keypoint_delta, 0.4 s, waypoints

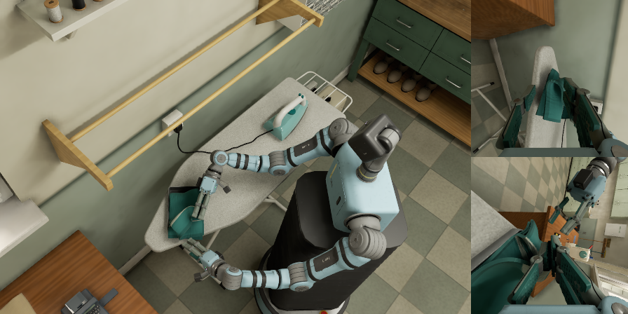R -26 1580 759, -30 50 -81, -18 -87 -47, 4. L -48 1617 630, -64 47 61, -29 -88 37, 50. Camera 2571, 6 84 54, 100 -7 0

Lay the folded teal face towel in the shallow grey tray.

R500500500501504502499496498 L476488531523506516519496519
